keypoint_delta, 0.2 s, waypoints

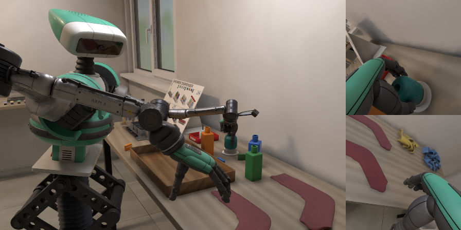R 50 360 666, 0 100 0, 100 0 6, 96, tips 15 -12 123, 21 106 124, 4 106 125, -13 107 122, -28 104 102. L 266 484 1417, 1 99 14, -10 14 -99, 52, tips 15 -12 124, 24 -78 125, 6 -80 125, -10 -43 56, -22 -42 51. Base. Camera 556, -1 25 97, 100 2 0

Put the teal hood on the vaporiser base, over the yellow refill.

R500500500 L501502507500498508497505480t502476496i498510498m500512497r500500500l500500500 B500500500
